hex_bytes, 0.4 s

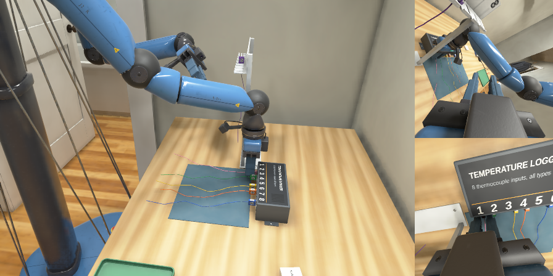R 133 572 802, 0 100 0, -15 0 -99, 15. L -27 318 937, 25 22 -94, -58 -75 -33, 26. Base. Camera 609, 0 50 87, 100 0 0

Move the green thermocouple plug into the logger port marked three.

7F580877A8017F57FFDCE800800800800800800B97800800800
